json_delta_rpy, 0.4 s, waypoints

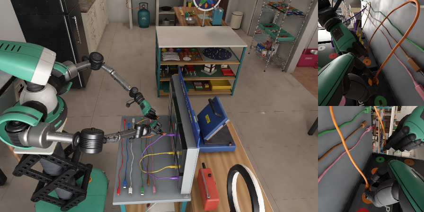R 653 70 849, 77 1 -63, -1 100 0, 2, tips 15 36 124, 16 60 125, 6 45 62, -10 43 56, -22 42 51. L 619 207 866, 77 1 -64, -1 100 -1, 2, tips 15 -34 124, 16 -58 126, 7 -45 63, -10 -43 56, -22 -42 51. Base. Camera 568 -888 1840, 5 78 -62, 100 -5 2

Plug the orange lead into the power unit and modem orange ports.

{"right": {"position": {"x": 10.5, "y": 0.2, "z": -2.9}, "rotation": {"roll": -0.2, "pitch": -0.1, "yaw": 0.0}, "grip": 0.00, "thumb": {"thumb_x": 1.0, "thumb_y": 7.2, "thumb_z": -2.1}, "index": {"index_x": 0.7, "index_y": -7.1, "index_z": -2.1}, "middle": {"middle_x": 0.0, "middle_y": 0.0, "middle_z": -0.1}, "ring": {"ring_x": -0.2, "ring_y": 0.3, "ring_z": -0.2}, "little": {"little_x": 0.4, "little_y": 0.0, "little_z": 0.0}}, "left": {"position": {"x": 0.4, "y": -0.3, "z": -0.8}, "rotation": {"roll": 0.4, "pitch": 0.8, "yaw": 0.0}, "grip": 0.01, "thumb": {"thumb_x": 0.6, "thumb_y": -9.1, "thumb_z": -2.8}, "index": {"index_x": 1.0, "index_y": 9.3, "index_z": -3.0}, "middle": {"middle_x": 0.0, "middle_y": 0.0, "middle_z": -0.1}, "ring": {"ring_x": -0.4, "ring_y": 0.6, "ring_z": -0.5}, "little": {"little_x": 0.4, "little_y": -0.1, "little_z": 0.1}}, "base": {"forward": 0.0, "left": -0.1, "turn_left": 0.0}}
